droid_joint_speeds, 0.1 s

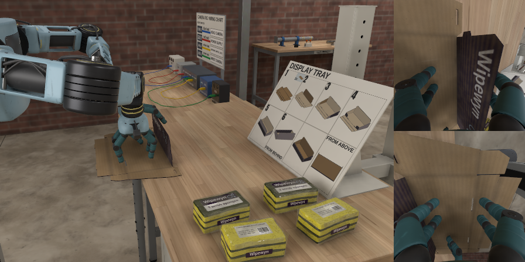R joints 85 43 -101 117 -98 69 76, 396 -82 35, 1 18 -98, -100 3 -1, 70, tips 18 -43 131, 19 43 131, -19 42 131, -19 -43 131. L joints 89 33 -111 121 -142 75 100, 473 74 46, 60 -1 -80, 80 -2 60, 87, tips 19 54 131, 19 -50 131, -19 -50 131, -19 53 131. Torso joints 782. Base. Camera 277 -1018 460, 30 89 -36, 95 -32 -1

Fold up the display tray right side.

[-0.25, 1.09, 0.07, 0.48, 0.28, -0.64, -0.79, 0.38, 0.000, 0.000, 0.000, 0.000, 0.000, 0.000, 0.000, 0.000, 0.000, 0.000, 0.000, 0.000, 0.00, -0.01, 0.00, 0.00, 0.00, 0.00, 0.00, 0.18, 0.000, 0.000, 0.000, 0.000, -0.014, -0.007, 0.000, -0.014, -0.009, 0.000, 0.000, 0.000, 0.000, 0.000, 0.000, 0.00]
